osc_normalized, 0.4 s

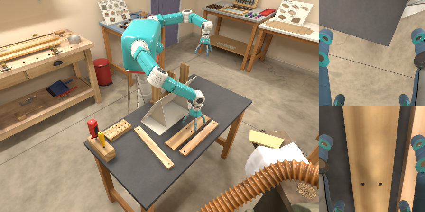R 436 -511 64, 0 0 -100, 12 -99 0, 126, tips 0 -73 123, 73 0 123, 0 73 123, -73 0 123. L 497 149 273, 1 -1 -100, -90 -43 0, 126, tips 0 73 123, 73 0 123, 0 -73 123, -73 0 123. Base. Camera 315 -1504 1033, -9 76 -65, 99 12 1

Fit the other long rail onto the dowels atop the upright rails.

[0.004, 0.010, -0.245, 0.000, 0.000, 0.000, -1.00, 0.000, 0.000, 0.000, 0.000, 0.000, 0.000, 0.000, 0.000, 0.000, 0.000, 0.000, 0.000, 0.000, 0.000, 0.000, 0.000, 0.000, 0.000, -1.00, 0.000, 0.000, 0.000, 0.000, 0.000, 0.000, 0.000, 0.000, 0.000, 0.000, 0.000, 0.000, 0.000, 0.000, 0.000]
